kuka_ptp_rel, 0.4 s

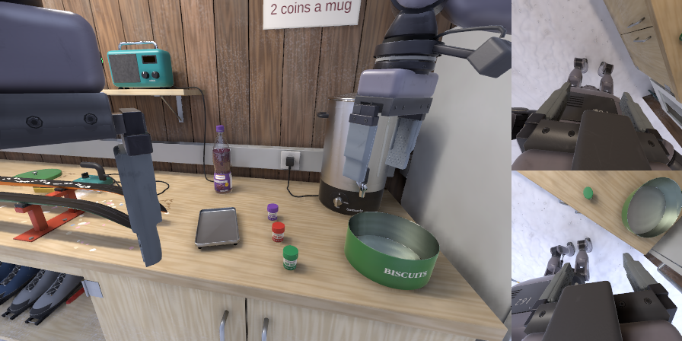R joints 13 132 19 105 -40 103 -153, 287 -365 318, 5 1 -100, -5 -100 -1, 94. L joints 144 8 -92 86 -36 98 -99, 279 -7 324, 0 0 -100, 0 -100 0, 94. Torso joints 353. Camera 136 -52 418, 78 -52 -34, -56 -83 0

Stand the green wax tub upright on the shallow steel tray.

R: PTP_REL {A1 10.94, A2 -13.57, A3 -14.91, A4 4.58, A5 -15.06, A6 -5.05, A7 -0.27}
L: PTP_REL {A1 0.00, A2 0.05, A3 0.01, A4 0.01, A5 0.00, A6 0.01, A7 -0.02}
